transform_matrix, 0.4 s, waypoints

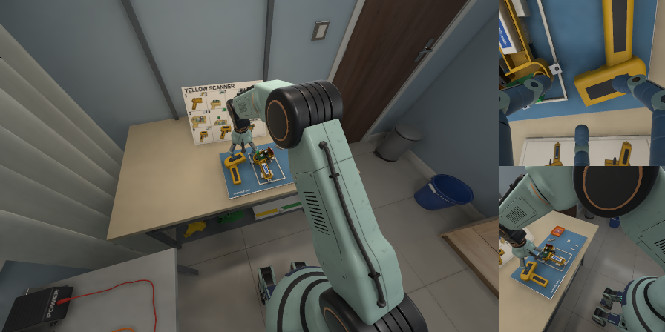R 571 163 899, 3 -2 -100, 51 86 0, 76, tips 0 -46 147, 40 23 147, -40 23 147. Base. Camera 45 201 1512, 58 -8 -81, -13 -99 0
matrix: -0.858 0.513 0.033 0.571 0.513 0.858 -0.024 0.163 -0.041 -0.004 -0.999 0.899; gripper: 0.076; thumb: 0.000 -0.046 0.147; index: 0.040 0.023 0.147; middle: -0.040 0.023 0.147
base: 0.000 0.000 0.000

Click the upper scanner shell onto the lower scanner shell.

matrix: -0.858 0.513 0.034 0.569 0.513 0.858 -0.022 0.228 -0.040 -0.001 -0.999 0.887
